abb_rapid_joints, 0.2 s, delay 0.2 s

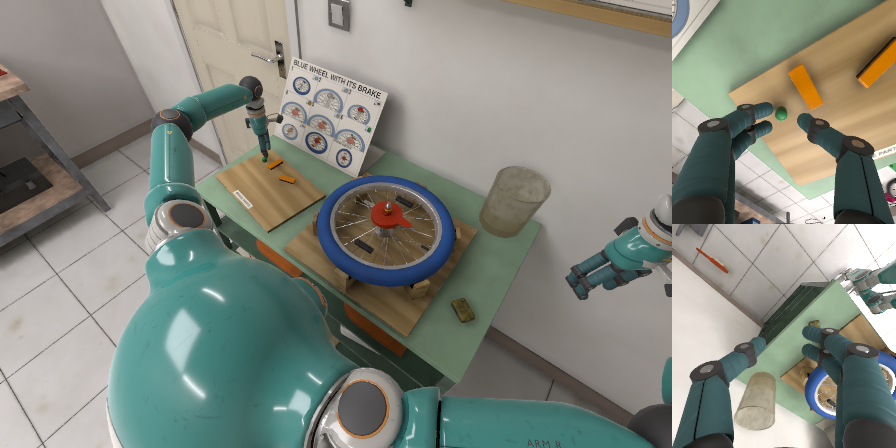R joints 113 85 -66 81 -76 112 65, 498 -398 304, 0 0 -100, -77 63 0, 40, tips 0 -29 146, 12 28 147, -12 28 147. L joints 81 86 -70 60 -78 81 -135, 514 584 65, 1 -2 -100, -61 -79 1, 26, tips 0 23 145, 12 -20 146, -12 -20 146. Torso joints 432. Base. Camera -11 -248 820, 46 42 -78, 68 -74 0
T_ROB_R: MoveAbsJ [113.3,85.3,-66.0,81.4,-76.2,112.1,65.1], vmax, fine, tool0;
T_ROB_R: g_MoveTo 40.0;
T_ROB_R: Set_thumb [0.0,-29.1,145.7];
T_ROB_R: Set_index [11.5,28.0,146.5];
T_ROB_R: Set_middle [-11.5,27.9,146.9];
T_ROB_L: MoveAbsJ [80.9,86.5,-69.6,59.7,-77.8,81.5,-135.3], vmax, fine, tool0;
T_ROB_L: g_MoveTo 26.5;
T_ROB_L: Set_thumb [0.0,23.5,144.6];
T_ROB_L: Set_index [11.5,-19.8,146.0];
T_ROB_L: Set_middle [-11.5,-20.5,145.8];
Set_torso [431.9];
Set_base [0.0,0.0,0.0];

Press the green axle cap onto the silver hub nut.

T_ROB_R: MoveAbsJ [113.2,85.3,-66.0,81.4,-76.2,112.0,65.1], vmax, fine, tool0;
T_ROB_R: g_MoveTo 40.6;
T_ROB_R: Set_thumb [0.0,-29.2,145.7];
T_ROB_R: Set_index [11.5,28.9,146.8];
T_ROB_R: Set_middle [-11.5,28.5,146.8];
T_ROB_L: MoveAbsJ [80.8,84.9,-70.6,53.9,-77.3,80.9,-139.1], vmax, fine, tool0;
T_ROB_L: g_MoveTo 27.8;
T_ROB_L: Set_thumb [0.0,22.9,145.8];
T_ROB_L: Set_index [11.5,-22.4,146.4];
T_ROB_L: Set_middle [-11.5,-21.8,146.3];
Set_base [0.1,0.0,0.0];
